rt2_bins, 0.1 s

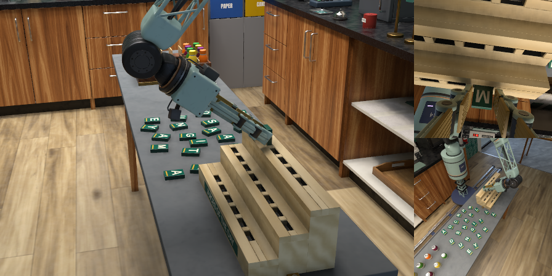R 661 -238 174, -79 -1 -61, 0 -100 1, 40. Camera 1034 858 642, -20 -90 -39, -97 23 -2

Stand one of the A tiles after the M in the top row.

0 133 128 130 128 128 128 183
